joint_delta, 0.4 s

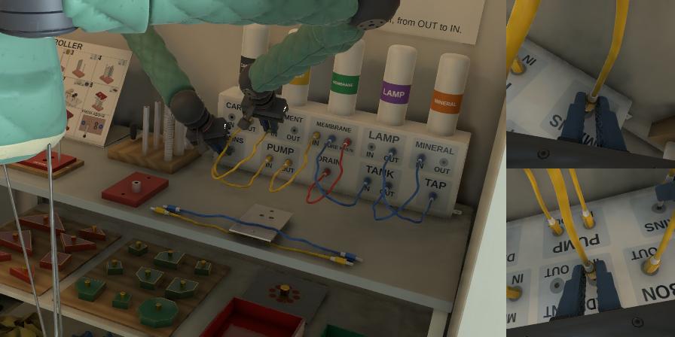R joints 94 14 -123 99 37 -41 84, 804 157 998, 54 38 -75, -58 81 -1, 13. L joints 85 47 -127 116 -164 67 -33, 730 259 902, 68 15 -72, -54 76 -36, 13. Torso joints 857. Base. Camera -172 -1197 1535, 53 77 -37, 84 -53 9

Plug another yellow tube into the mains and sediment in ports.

R498488501476514510488487 L503505502484506481489487 B500500500
